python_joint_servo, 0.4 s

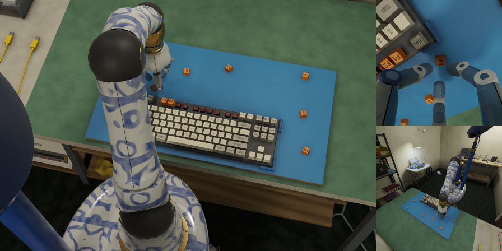R joints -25 26 -14 111 8 44 -20, 473 100 913, 0 0 -100, 90 44 0, 24, tips 0 -20 147, 17 10 147, -17 10 147. Torso joints 525. Base. Camera -254 -189 2132, 44 13 -89, 22 -97 -3
arm.servo_j([-0.433, 0.450, -0.236, 1.942, 0.148, 0.769, -0.342])
arm.gripper.move(0.024)
arm.move_thumb(0.000, -0.020, 0.147)
arm.move_index(0.017, 0.010, 0.147)
arm.move_middle(-0.017, 0.010, 0.147)
torso.move(0.525)
base.move(0.000, 0.000, 0.000)

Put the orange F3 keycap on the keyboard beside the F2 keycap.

arm.servo_j([-0.430, 0.462, -0.232, 1.940, 0.149, 0.761, -0.348])
arm.move_middle(-0.017, 0.010, 0.146)
